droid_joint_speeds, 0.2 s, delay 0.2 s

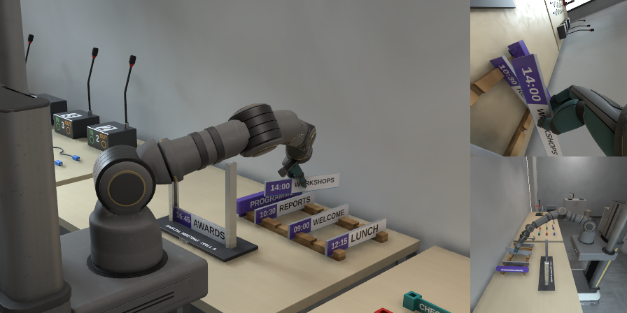R joints 28 72 60 69 -43 26 -65, 678 120 117, 47 -12 -87, 29 96 3, 3, tips 13 31 105, 20 47 106, 5 47 106. Torso joints 531. Base. Camera -556 -958 698, 65 70 -30, 74 -68 1

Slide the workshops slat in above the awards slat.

[-0.28, -0.94, -0.56, 0.34, 0.07, -0.17, 1.24, 0.99, -0.008, -0.003, 0.005, 0.000, 0.000, 0.000, 0.000, 0.000, 0.000, 0.000, 0.000, 0.000, 0.00]
